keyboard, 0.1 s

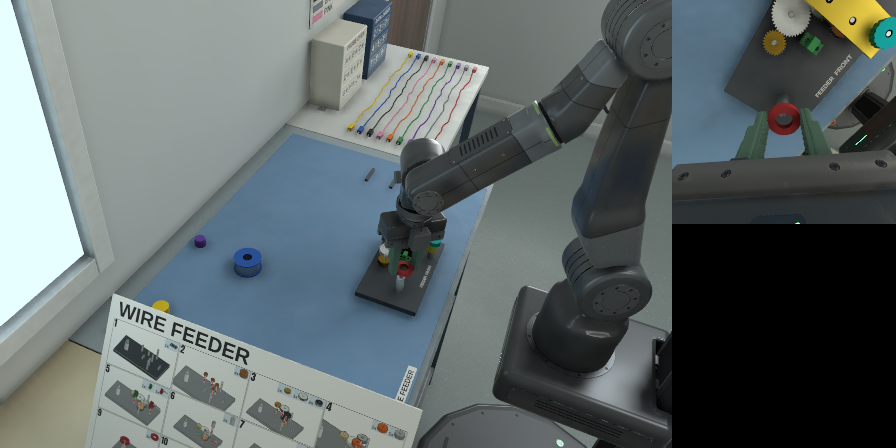R 181 746 780, 0 100 0, 96 0 30, 34. Base. Camera 1688, 4 64 77, 100 -7 0

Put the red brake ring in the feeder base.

> f2 x9
